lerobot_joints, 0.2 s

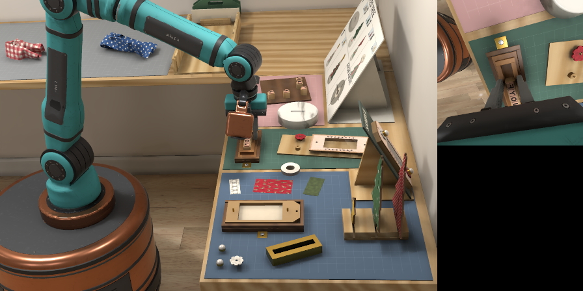R joints 14 8 103 0 69 73, 701 -157 841, 0 0 -100, 100 6 0, 29. Camera 983 -1813 1862, -18 83 -53, 98 17 -8
{"j1.pos": 13.8, "j2.pos": 8.1, "j3.pos": 103.0, "j4.pos": 0.1, "j5.pos": 68.8, "j6.pos": 72.7, "grip.pos": 26}

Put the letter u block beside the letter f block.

{"j1.pos": 13.8, "j2.pos": 8.0, "j3.pos": 102.8, "j4.pos": 0.2, "j5.pos": 68.9, "j6.pos": 72.7, "grip.pos": 31}
